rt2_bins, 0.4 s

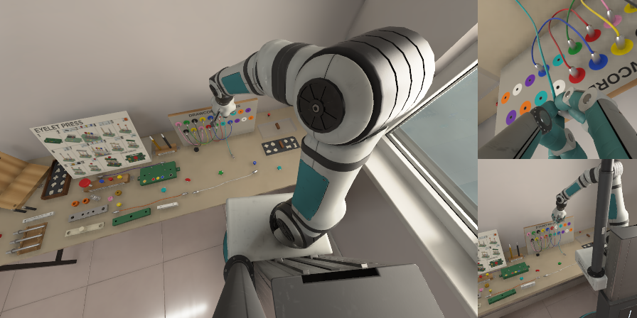R 566 209 280, 41 6 -91, 90 15 41, 29, tips 0 28 100, 7 0 144, 12 16 147, -12 16 147, -8 -1 144. Base. Camera 6 182 837, 48 -4 -88, -8 -100 0

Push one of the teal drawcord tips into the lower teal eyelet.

0 112 127 80 109 115 133 231 128 128 128 128 128 128 128 128 128 128 128 128 128 128 128 128 128 128
